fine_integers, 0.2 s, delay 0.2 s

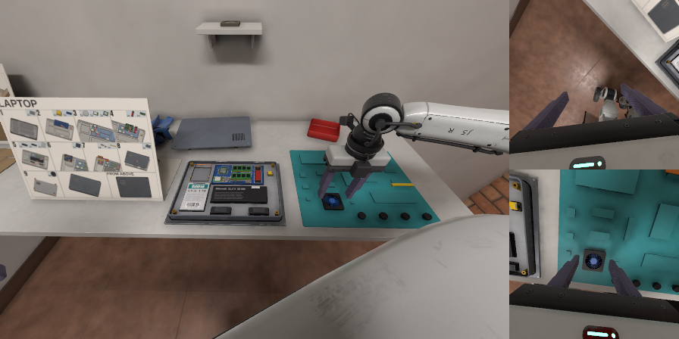R 324 -375 845, 0 0 -100, -42 -91 0, 72. L 320 340 997, 0 0 -100, 42 -91 0, 128. Base. Head -24 47. Camera 143 -32 1274, 62 -28 -73, -41 -91 0
32355,-37497,84499,30667,-6786,-15,7226,31969,33975,99743,-30666,-6733,-8,12800,0,0,0,-4198,8190

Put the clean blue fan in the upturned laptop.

32437,-37542,82591,30665,-6794,-19,7226,31971,33973,99742,-30667,-6733,-6,12800,-6,-13,-4,-4193,8192
